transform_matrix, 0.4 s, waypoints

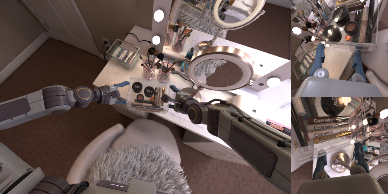R 418 -71 933, 52 40 -76, 81 6 59, 72. L 402 131 933, 47 -66 -59, -81 -5 -58, 72. Base. Camera 215 10 1412, 36 6 -93, 17 -98 0
right matrix: -0.273 0.809 0.520 0.418 0.917 0.055 0.396 -0.071 0.291 0.585 -0.757 0.933; gripper: 0.072
left matrix: -0.353 -0.810 0.468 0.402 -0.751 -0.054 -0.658 0.131 0.558 -0.584 -0.589 0.933; gripper: 0.072
base: 0.000 0.000 0.000

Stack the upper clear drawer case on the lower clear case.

right matrix: -0.288 0.807 0.516 0.417 0.909 0.061 0.413 -0.064 0.301 0.588 -0.751 0.934
left matrix: -0.360 -0.810 0.463 0.403 -0.744 -0.050 -0.666 0.126 0.563 -0.585 -0.584 0.935
base: 0.002 0.015 -0.015
